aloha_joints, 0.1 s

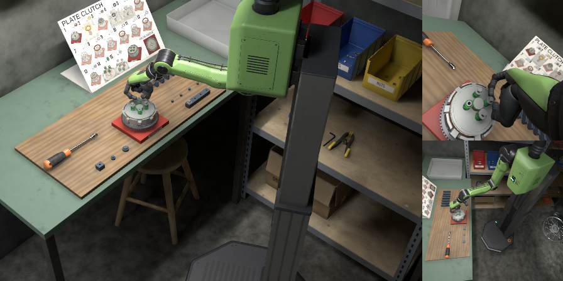R joints 0 12 100 -64 20, 489 -249 963, 0 0 -100, 96 -27 0, 0, tips 8 35 107, 27 56 108, 6 44 69, -10 41 62. Torso joints 931. Base. Camera -66 1304 2317, 13 -71 -69, -98 -21 4
[-0.001, 0.204, 1.739, -1.121, 0.343, 0.00, 0.008, 0.035, 0.107, 0.027, 0.056, 0.108, 0.006, 0.044, 0.069, -0.010, 0.041, 0.062, 0.931, 0.000, 0.000, 0.000]

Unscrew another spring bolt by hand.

[0.000, 0.204, 1.739, -1.120, 0.343, 0.04, 0.016, 0.033, 0.106, 0.021, 0.060, 0.107, 0.006, 0.044, 0.069, -0.010, 0.041, 0.061, 0.931, 0.000, 0.000, 0.000]
